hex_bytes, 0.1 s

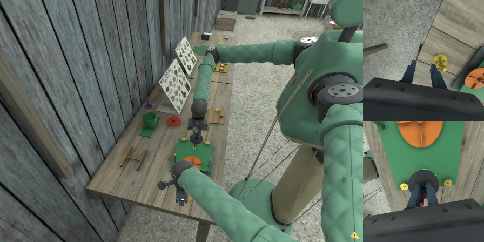R 102 821 803, 0 100 0, -100 0 4, 16. L 15 823 420, 0 100 1, 6 -1 100, 36. Base. Camera 944, 1 66 75, 100 -2 0

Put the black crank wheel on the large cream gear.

8498278198047FF6E3FFF800800800800800800ABF800800800
